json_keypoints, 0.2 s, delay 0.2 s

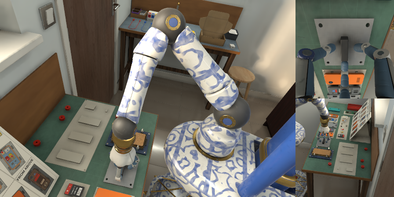R 353 181 27, -1 0 -100, -94 33 1, 45, tips 0 -31 147, 27 15 147, -26 15 146. Base. Camera 213 526 737, 18 -72 -66, -93 -35 13
{"arm": {"points": [354.2, 181.5, 146.9, 384.0, 170.1, 26.7, 322.5, 191.9, 27.2], "thumb": [0.0, -30.8, 146.7], "index": [26.6, 15.4, 146.7], "middle": [-26.3, 15.2, 146.4]}, "base": [0.0, 0.0, 0.000]}

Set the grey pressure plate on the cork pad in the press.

{"arm": {"points": [354.1, 181.5, 142.7, 382.7, 170.7, 22.5, 323.8, 191.5, 22.9], "thumb": [0.0, -27.8, 146.7], "index": [24.6, 14.4, 146.7], "middle": [-24.3, 14.2, 146.4]}, "base": [-0.1, -0.1, 0.000]}
